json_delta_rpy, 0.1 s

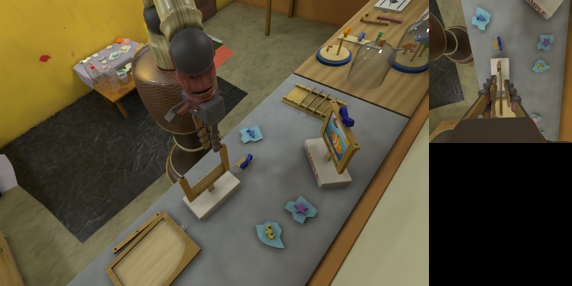R 538 -275 1067, 0 0 -100, 99 -12 0, 18. Base. Camera 853 -519 1577, -48 38 -79, 74 66 -13

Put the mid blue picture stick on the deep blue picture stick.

{"arm": {"position": {"x": 3.2, "y": 24.0, "z": -0.1}, "rotation": {"roll": -0.3, "pitch": -0.1, "yaw": 0.3}}}
